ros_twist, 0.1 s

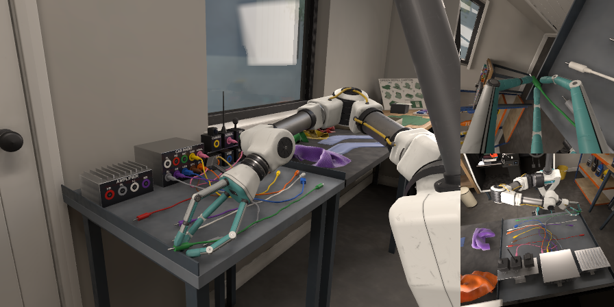R 504 183 31, 11 83 -54, -7 -54 -84, 19, tips 0 -19 200, 12 7 200, -13 7 199. Base. Camera 88 522 357, 64 -72 -26, -75 -66 0

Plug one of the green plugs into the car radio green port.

twist: {linear: {x: 0.000, y: 0.000, z: 0.000}, angular: {x: 0.00, y: 0.00, z: 0.00}}
gripper: {position: 0.012}
thumb: {thumb_x: 0.000, thumb_y: -0.009, thumb_z: 0.004}
index: {index_x: -0.012, index_y: -0.001, index_z: 0.000}
middle: {middle_x: 0.000, middle_y: 0.000, middle_z: 0.000}
cmd_vel: {linear: {x: 0.000, y: 0.000}, angular: {z: 0.00}}
